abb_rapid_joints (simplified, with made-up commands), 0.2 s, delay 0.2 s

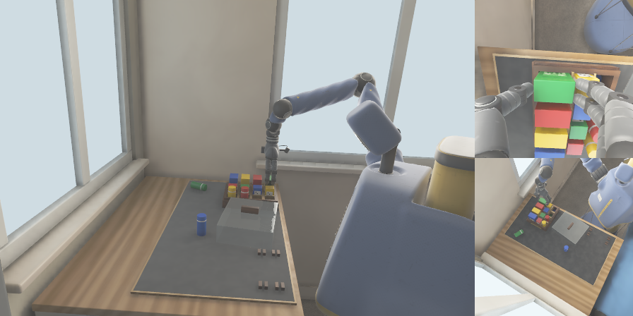R joints 147 41 -132 123 -68 33 38, 616 -261 114, 0 0 -100, -57 82 0, 70, tips 0 -47 177, 15 46 178, -15 46 178. Torso joints 390. Base. Camera -148 1041 672, 57 -77 -30, -79 -61 4
MoveAbsJ [146.7,41.1,-132.1,123.0,-68.5,33.0,37.8], v10, fine, tool0;
g_MoveTo 70.4;
Set_thumb [0.0,-46.9,176.7];
Set_index [15.2,46.0,178.3];
Set_middle [-15.2,46.0,177.9];
Set_torso [389.8];
Set_base [0.0,0.0,0.0];

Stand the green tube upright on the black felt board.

MoveAbsJ [147.0,41.2,-131.9,122.8,-68.6,33.4,38.0], v30, fine, tool0;
g_MoveTo 79.0;
Set_thumb [0.0,-51.1,176.7];
Set_index [15.2,49.9,178.3];
Set_middle [-15.2,50.3,177.9];
